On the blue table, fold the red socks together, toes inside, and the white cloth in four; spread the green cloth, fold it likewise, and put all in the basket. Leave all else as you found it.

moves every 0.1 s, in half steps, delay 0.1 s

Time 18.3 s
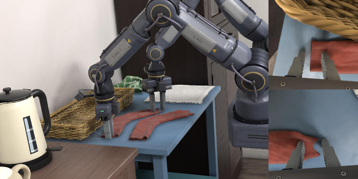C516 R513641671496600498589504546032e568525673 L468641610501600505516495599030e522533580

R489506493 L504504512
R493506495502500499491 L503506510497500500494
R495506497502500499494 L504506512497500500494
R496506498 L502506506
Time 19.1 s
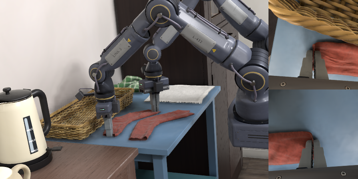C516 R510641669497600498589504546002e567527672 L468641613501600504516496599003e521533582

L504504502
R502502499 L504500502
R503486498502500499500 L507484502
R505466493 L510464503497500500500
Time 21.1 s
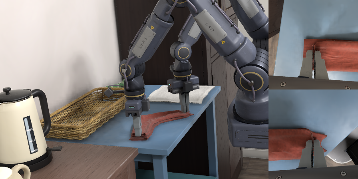C516 R538639653501600500592499538002e582516661 L493639601500600500521500598003e536519575

hold
hold
R501500502500500500520 L501498502500500500519
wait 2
R503498500
hold
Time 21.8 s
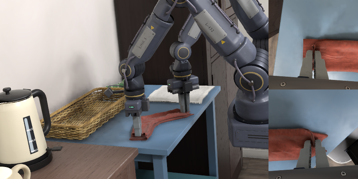C516 R538639653501600500592499538015e582516661 L493639602500600500521500598005e536520575

L503498500
R507496502498500504511 L502492496
R512492506497500510500 L501482492
R515494506497500512504 L500474490
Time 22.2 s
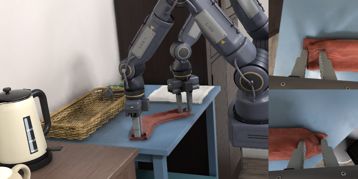C516 R538639653500600500592500538033e582515662 L493639601500600500521500598022e536519575

R512504506496500511500 L499470493
R508514504 L499470496
R504520502 L502474499
R503518500 L503480500
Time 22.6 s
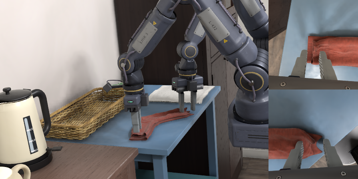C516 R541639654493600497592507538037e585514664 L493633600500600500521500598022e539517572

hold
R500504500500500500492
R496504498
R492504496500500500483
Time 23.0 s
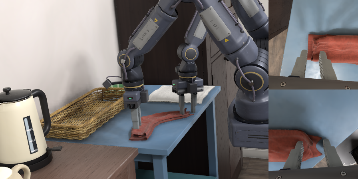C516 R541641654493600497592507538037e583515663 L493631600500600500521500598022e541516572

R491504495
R495504497500500500487
R495504497
R496504498502500499494
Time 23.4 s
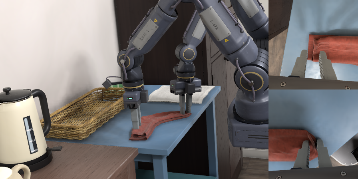C516 R538641653492600497592508538012e582515663 L493631600500600500521500598022e541516572

R493506498502500499494
hold
R500506500
hold
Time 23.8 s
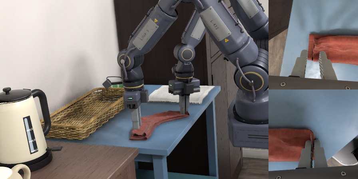C516 R537641653493600498592508538004e582516662 L493631600500600500521500598022e541516572

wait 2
R500504500
R499494498 L501494494
R495478497502498496500 L498484484
R487458490504496492500 L496476475
R478440485504492489500 L495470468
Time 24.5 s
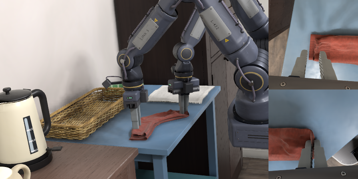C516 R536639652494600498592506539004e582515662 L493630598500600500521500598022e541516571

R464434477504488489500 L496476473
R449438469505482491500 L498484484
R436452459507476489500 L499492493
R428474455507474489500
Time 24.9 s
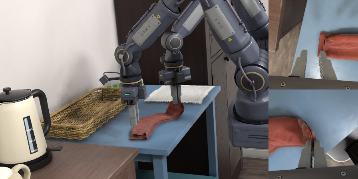C516 R529627648501600501589498546004e584515660 L492625593500600500521500598022e544515568

R428500455507476489500
R431524458507478489500
R443540464505480491500
R459546474505484493500
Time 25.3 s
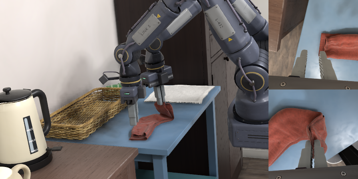C516 R514626638509599507579488561004e572525653 L491625593500600500521500598022e545514567

R472542484505490496500
R481536489503494498500
R489526493502496499500
hold
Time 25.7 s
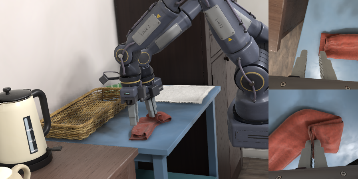C516 R507636634513598512573482567004e563537648 L491625593500600500521500598022e545514567

hold
hold
hold
R503498500498500501524
hold
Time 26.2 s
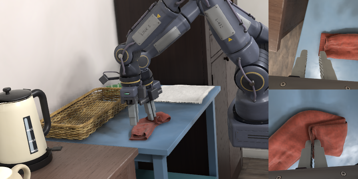C516 R506637633513598512572482567004e563537648 L491625593500600500521500598022e545514567

hold
R501500502
hold
hold
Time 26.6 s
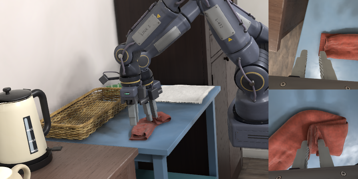C516 R507636633512599512572483567025e563537648 L491625593500600500521500598022e545514567

R496490495
R487478487
R486456486
R495432497
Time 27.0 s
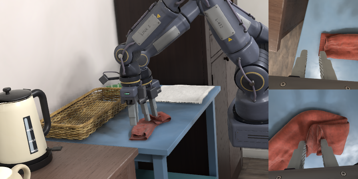C516 R505634632512599512572483567028e563538647 L491625593500600500521500598022e545514567

R503426523501504502500
R512440560502512503500
R517468592504518502500 L502498503
R519486607502520503500 L504498505500502500500
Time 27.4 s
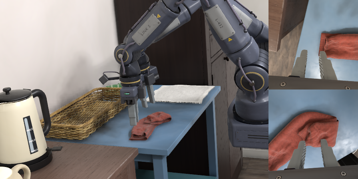C516 R505622637512599512575483564028e566532651 L491625593500600500521500598022e545514567

R520496609502522503500 L507500512498506501500
R520500612502526503500 L515500522498510501500
R520504612502528503500 L522502537497516502503
R520506609504528505500 L527502547497520502500
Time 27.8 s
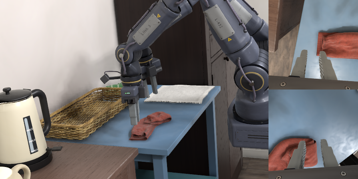C516 R509621661512599512586484549028e570524663 L493625596500600499526501597022e545514569

R520508609504528505500 L531502555497524502505
R520508609504528505500 L532502556497524502500
R519510610504530505500 L532502559497524502500
R519508607504530505500 L533502558497524502500
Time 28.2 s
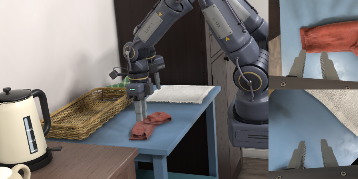C516 R512622681511599512593486533028e572522670 L498626605498600497540504592027e545514572

R519508610505530503500 L532502556495526504503
R519508610505530503500 L532504556495524504500
R519510607504528505500 L532504556497524502500
R519510610504530505500 L533502558497524502500
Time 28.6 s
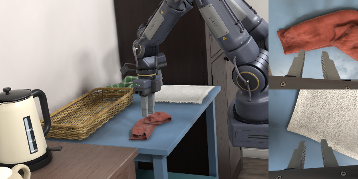C516 R515624703511599512598488512028e571523679 L504627617495600495555507583030e545513578

R519510610504530505500 L532502556497526502504
R518508606504528505500 L531502555497524502500
R520508609504530505500 L532504556497524502500
R519508607504530505500 L532502556497524502500
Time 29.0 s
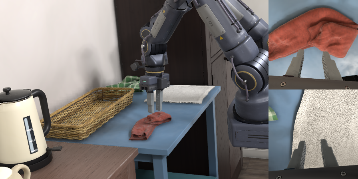C516 R519627728510599512599491488028e570526691 L511628630492599493570511571034e544514587

R519510607504528505503 L531504555497524502503
R519508600504526505500 L528502552497522502500
R516506587504524505500 L525502544497520502500
R511504562504518502500 L518500532498514501500
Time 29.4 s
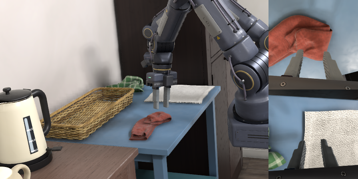C516 R522629748510599512595494471028e569531699 L516629640489599492579513559037e544515593

R507502535503510500500 L512500518500508500500
R504500515501504502500 L508500507500504500500
hold
hold
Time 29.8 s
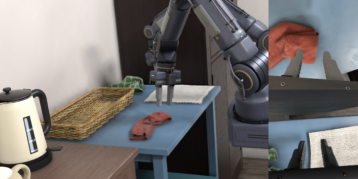C516 R523630757510599512592496462028e568534703 L519629645488599492583514553037e544516597

hold
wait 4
R500498497 L500500497
hold
R500498497
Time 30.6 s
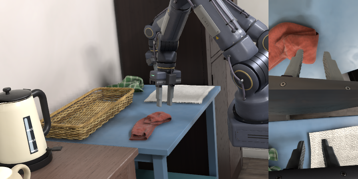C516 R523630757509599512593496462031e568534703 L519629645488599492583514553037e544516597

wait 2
L498514497
L495532497
L496544495
L496546495
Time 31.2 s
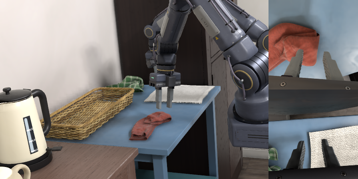C516 R523630757509599513593496462031e568534703 L518632644488599492583514553037e543517598

L499540496
L500532497
L502516499
L500504500503500500492
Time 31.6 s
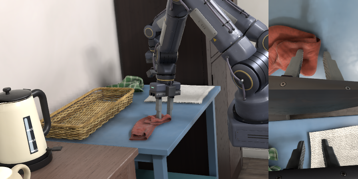C516 R523630757509599513593496462031e568533703 L517641644488599492583514553037e540520603

L496504495
L492502493500500500484
L491502492
L491504492500500500479
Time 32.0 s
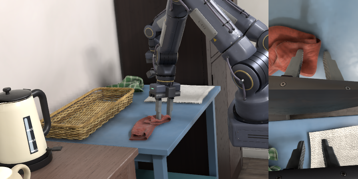C516 R523630757509599513593496462031e568534703 L517641644488599493583515553033e540520603

L494504492
L494506492502500499494
L494506492500500497494
L495506494
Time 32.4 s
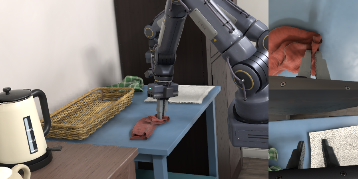C516 R523630757509599512593496462031e568534703 L515640642487599493583515553006e539520602

hold
hold
L499506496500498500490
hold
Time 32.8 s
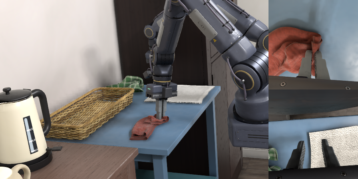C516 R523630757509599512593496462031e568534703 L514640642488599493584514553006e538521601

hold
L501502494
L498488491503498495500
L495470484507494489500
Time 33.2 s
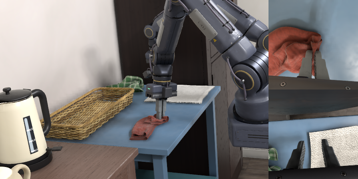C516 R523630757509599512593496462031e568534703 L514640642488599493583514554005e539520601

L488450476510488487500
L485436468513484484500
L477434455515474483500
L468438441513466484500
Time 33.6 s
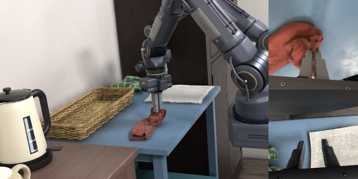C516 R523630757509599512593496462031e568534703 L511630637498600500579501562004e539518589

L463450427514458486500
L460464422514456486500
L456490420517454486500
L457512424518456488500
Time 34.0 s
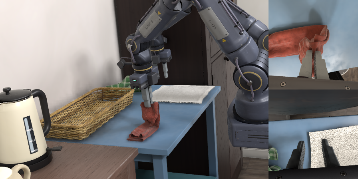C516 R523630757509599513593496462031e568534703 L503621622507599512557486581004e543515573

L461530429518458491500
L466540435519462492500
L474546449515470493500
L481544464512478496500
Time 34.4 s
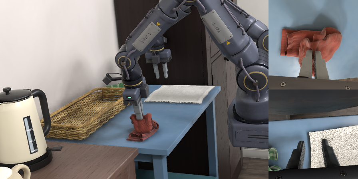C516 R523630757509599513593496462031e568534703 L495628607509595528528470591004e540519562

L488540476509486498500
L492532483507490499500
L498518491
hold
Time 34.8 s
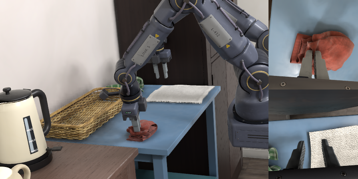C516 R523630757509599513593496462031e568534703 L493635603507594534521465591004e536522560

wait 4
L501498502
hold
hold
L503500500
hold
L503500500500500500524
hold
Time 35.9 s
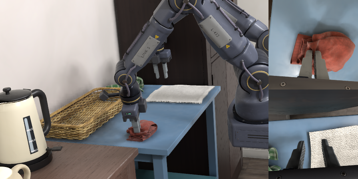C516 R523630757509599513593496462031e568534703 L493635604507594534521466591004e536522559

hold
hold
hold
hold
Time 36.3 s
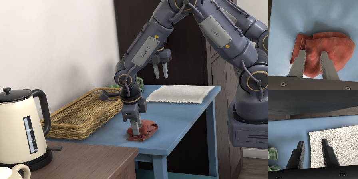C516 R523630757509599513593496462031e568534703 L493635604507594534521466591028e536522559

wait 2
L499490493
L497476480
L498454481500502500500
L500430497500504500500
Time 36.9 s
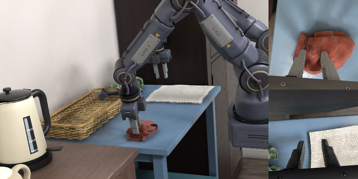C516 R523630757509599513593496462031e568534703 L492632601507594534521466591028e537522559

L508430532500518503500
L515454570499536508500
L520482599499550511500
L525494611500556513500e467512536
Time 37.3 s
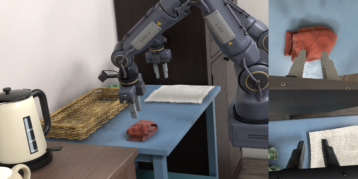C516 R523630757509599513593496462031e568534703 L494621610510594532537467587028e543517560

L525498611500558513500e463516540
L523498609500556513500
L523498609500556513500
L523498609500556513500
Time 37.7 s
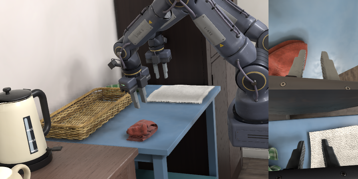C516 R523630757509599513593496462031e568533703 L498621633513595527571472565028e536520568

L523498609500556513500
L520500609500554513500
L519504610500552513500
L515508611500550510500
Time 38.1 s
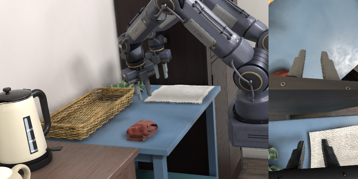C516 R523630757509599513593496462031e568533703 L502621655514597521593480532028e529524582

L509512608500548510500
L505516609500544510500
L504518607500542510500
L502520608500542510500
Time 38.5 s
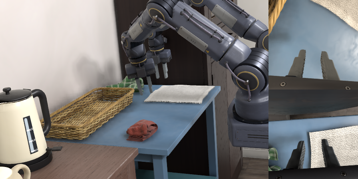C516 R523630757509599513593496462031e568533703 L503624678514598515599486500028e524533600

L501522607502540512500
L500522602502540512500
L500518587502534509503
L501512566499526506500
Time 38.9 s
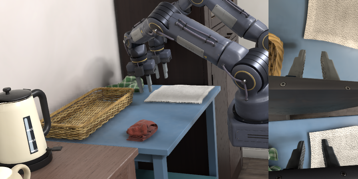C516 R523630757509599513593496462031e568533703 L503629699511599512595493471028e524546620

L500506538501514504500
L501502517
L498498501501500502503
hold
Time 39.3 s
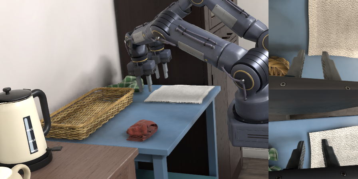C516 R523630757509599512593496462031e568533703 L503630707510599511592495462031e527554629

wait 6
L500498497
hold
hold
R501512502 L500510497491500505500
R502526506502500499500 L498526497481500508500
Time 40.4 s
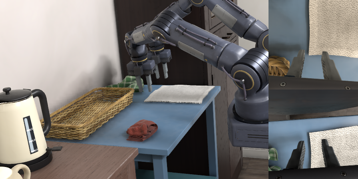C516 R523630757509599512593496462031e568534703 L503630706509599510593495463031e527554631

R503542508500500497500 L497542500476500509500
R502546506 L497546500481500508500
R501542502 L499542498489500506500
R502530499 L500530497
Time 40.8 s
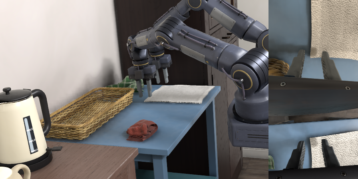C516 R523637759511599513592495462031e565538705 L502638707505600497593495463031e531562638

R502516496 L499516496
R502504496500500500490 L502504496500500500489
R506504495 L506504495
R509504493500500500482 L509504493500500500481
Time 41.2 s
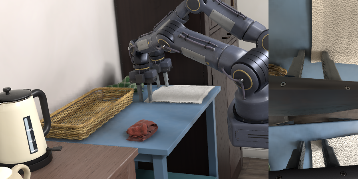C516 R524641759511599513592495462028e564540706 L502641707503600496593495463031e531564640

R509504493 L512504493
R511504494501500502493 L509504493500500500474
R511504494500500500494 L508504494
R509506495500500500495 L509508495
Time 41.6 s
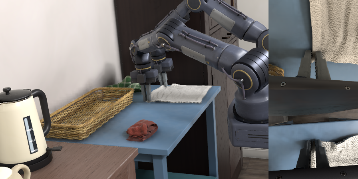C516 R525641758510599513593495462004e565538705 L504641706503600496593495463004e531562639

hold
hold
hold
L506508495
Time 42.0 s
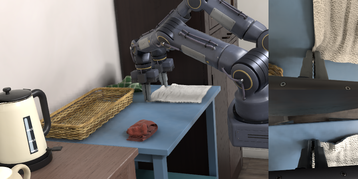C516 R526641758510599513593496462003e565538705 L504641706503600496593496463002e531561638

R503504498 L506506495
R506500498 L506502495
R511484494 L512488493498502501500
R518464491501500504500 L518468491500502503500
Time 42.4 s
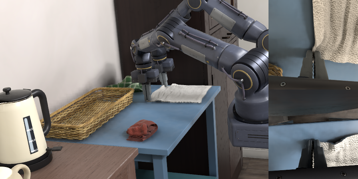C516 R526641758510599513593495462003e566537704 L504641706503600496593496463002e531560638

R527442486502500506500 L527444486502500506500
R536428484503500508500 L535428483505500506500
R553426476503500508500 L553426476503500508500
R568432469505500509500 L568434469503502508500e522420457
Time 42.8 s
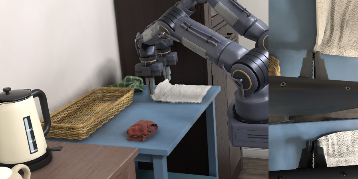C516 R532629755506599514593500463003e577524700 L510630703499600497593500463002e534545632

R584444464505500509500 L583444462503502510500e529420454
R591454460506500511500 L590456459504502512500
R594478458504498512500 L592478458506502513500
R593500459504498512500 L590500459504502512500
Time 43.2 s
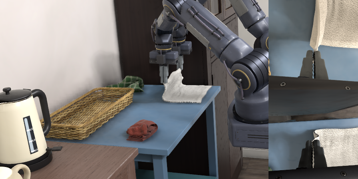C516 R549619748498598518593508463003e597511695 L527619696491600500592508462002e542529623

R588524460506500511500 L587522461504502512500
R584538461507500512500 L584538461506500513500
R575548466506498513500 L577548464507502512500
R566550470504498512500 L566550470506502511500
